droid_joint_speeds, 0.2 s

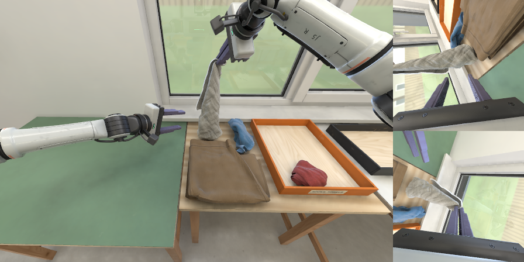R joints 98 22 -70 73 -119 74 -54, 715 -86 387, 75 19 -64, 62 16 77, 4. L joints 84 46 -101 98 -144 16 -38, 645 73 165, 69 -60 -42, -32 27 -91, 59. Torso joints 295. Base. Head 0 41. Camera 154 0 532, 75 0 -66, 0 -100 0

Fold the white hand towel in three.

[0.00, 0.00, 0.00, 0.00, 0.00, 0.00, 0.00, 1.00, 0.00, 0.00, 0.00, 0.00, 0.00, 0.00, 0.00, 0.54, 0.000, 0.000, 0.000, 0.00, 0.00, 0.00]
